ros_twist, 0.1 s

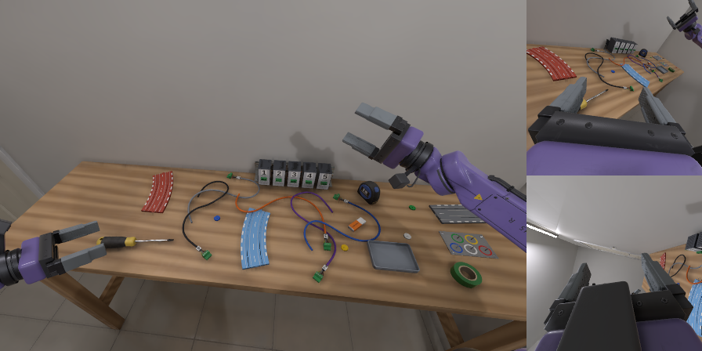R 523 -350 1150, 77 61 19, 36 -16 -92, 94. L 529 280 941, 38 -90 -22, -89 -42 19, 94. Base. Camera 131 -22 1414, 72 -20 -67, -27 -96 0

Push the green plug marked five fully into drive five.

right_twist: {linear: {x: -0.051, y: 0.133, z: -0.186}, angular: {x: -1.90, y: -0.15, z: 0.93}}
right_gripper: {position: 0.094}
left_twist: {linear: {x: 0.000, y: 0.000, z: 0.000}, angular: {x: 0.00, y: 0.00, z: 0.00}}
left_gripper: {position: 0.094}
cmd_vel: {linear: {x: 0.000, y: 0.000}, angular: {z: 0.00}}
